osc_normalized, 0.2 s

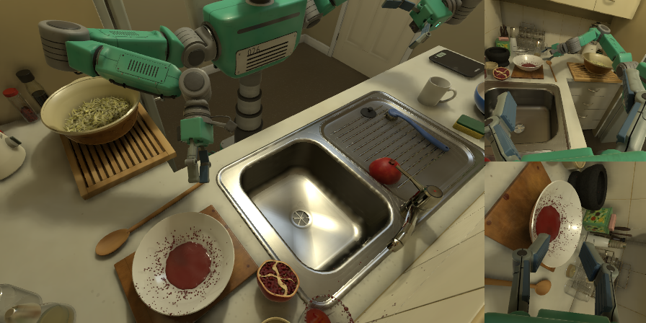R 494 -516 341, 72 -43 -54, 27 -54 80, 40. L 500 88 546, -20 -98 -7, -91 15 39, 116. Base. Camera 818 -628 808, -51 37 -78, 58 82 1

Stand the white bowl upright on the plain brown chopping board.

done
